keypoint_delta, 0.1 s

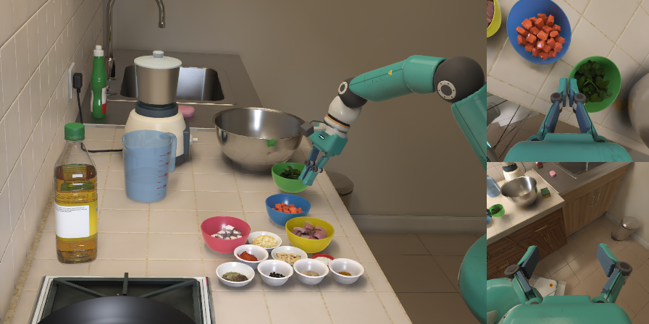R 768 388 1756, -77 52 37, 44 3 90, 96. L 202 620 1451, -37 93 -6, -57 -17 80, 3. Camera 696, 3 38 93, 100 -8 0

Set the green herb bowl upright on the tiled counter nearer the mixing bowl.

L500512500502501497497500504
